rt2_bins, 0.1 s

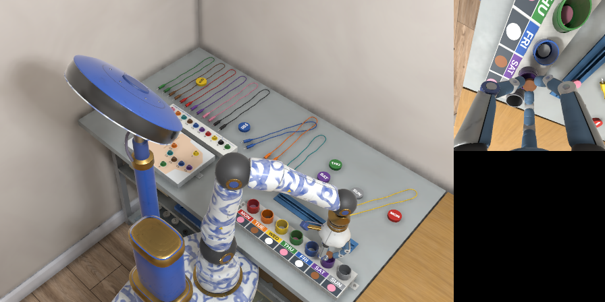R 290 -249 67, 0 0 -100, 100 0 0, 20, tips 0 -17 146, 16 9 147, -16 9 146. Base. Camera -616 -625 1487, 52 46 -73, 68 -74 2

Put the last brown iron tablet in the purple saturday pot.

0 128 128 128 128 128 128 246 128 128 128 128 128 128 128 128 128 128 128 128
